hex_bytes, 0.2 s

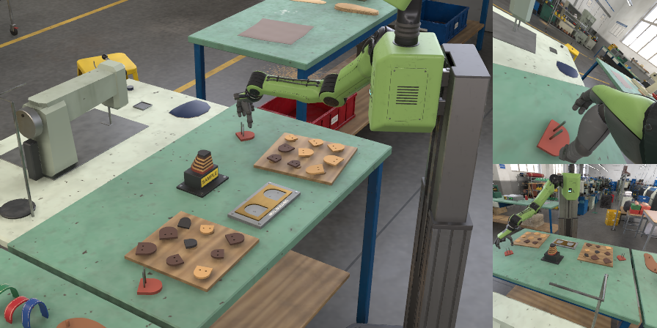R -12 1211 2469, 2 100 7, -33 -5 94, 73, tips 15 3 124, 24 91 125, 6 91 125, -10 40 66. Base. Camera 1283, 0 49 87, 100 1 0

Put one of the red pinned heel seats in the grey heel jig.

8457D190B84D8287DE3DE800800800800800800800800800800800800800800800
